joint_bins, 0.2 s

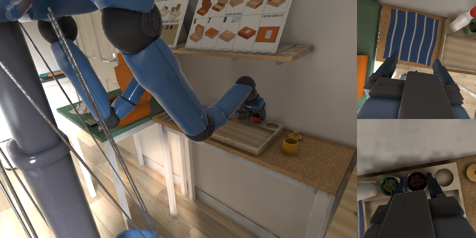R joints -4 25 79 -2 -69 3, 713 -178 60, 57 1 -82, 1 -100 0, 54. L joints -13 8 129 -7 -106 9, 516 145 170, 50 1 -86, 0 -100 -1, 94. Torso joints 670. Base. Camera -181 -608 526, 61 66 -44, 71 -70 -8

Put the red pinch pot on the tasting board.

128 127 127 128 130 128 121 128 128 128 128 128 128 255 128 128 128 128
